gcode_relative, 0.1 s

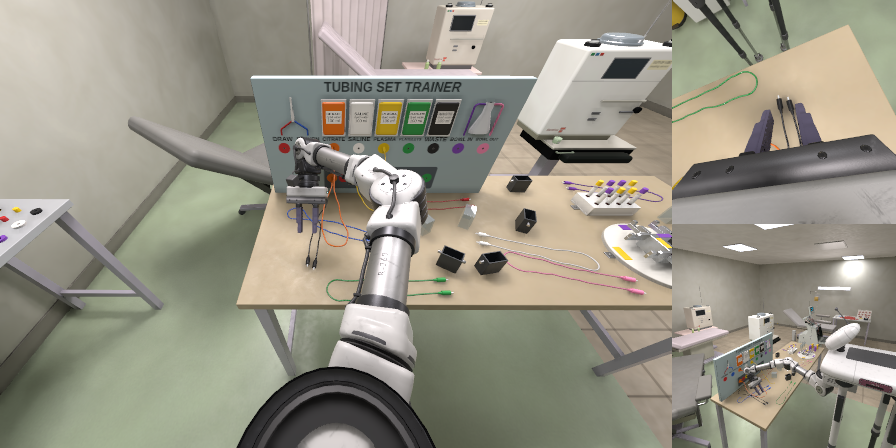R 744 84 111, -63 2 -78, 11 99 -7, 32. Base. Head 0 45. Camera 251 0 624, 71 0 -71, 0 -100 0

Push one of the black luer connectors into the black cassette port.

G91 G1 X-0.1 Y0.1 Z-11.0 A0.6 B0.3 C0.9 S32.0
